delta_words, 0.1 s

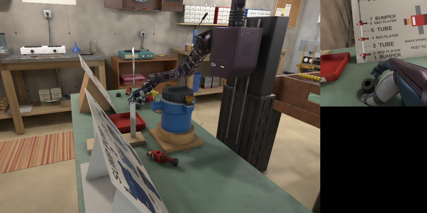R -119 421 1082, 2 69 -72, -100 0 -2, 48, tips 13 9 104, 20 70 105, 5 70 105, -8 34 56, -18 33 50. Base. Camera 1245, 1 37 93, 100 -3 0

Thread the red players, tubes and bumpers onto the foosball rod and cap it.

R down 7 near 8 tipaway 0 close 8t500505500i500495500m500495500r500500500l500500500 B500500500
